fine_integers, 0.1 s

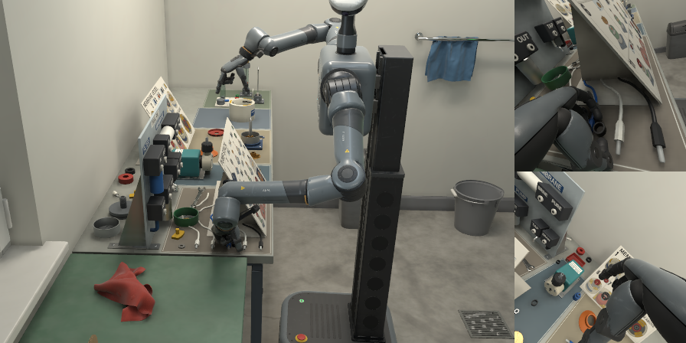R 460 -283 323, -1 0 -100, 97 23 -1, 71, tips 17 -13 122, 29 105 123, 6 44 75, -13 40 67. L 378 354 1, -28 -15 -95, -56 83 4, 17, tips 17 -24 107, 26 -70 109, 6 -44 75, -13 -40 67. Base. Camera 204 1880 949, 6 -91 -41, -100 -8 1
45951,-28322,32276,-19491,-24570,42,7071,1723,-1276,12193,2897,10508,12348,560,4383,7496,-1309,4005,6673,37767,35412,136,8341,-26921,856,1676,1738,-2352,10725,2606,-6978,10874,560,-4378,7503,-1310,-4021,6658,0,0,0

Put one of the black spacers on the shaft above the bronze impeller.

45969,-28301,32275,-19491,-24570,45,7075,1696,-1253,12213,2835,10527,12343,560,4388,7525,-1310,4004,6682,37775,35414,274,8339,-26913,861,1636,1732,-2449,10725,2611,-6835,10877,560,-4314,7484,-1313,-4024,6650,0,0,-1
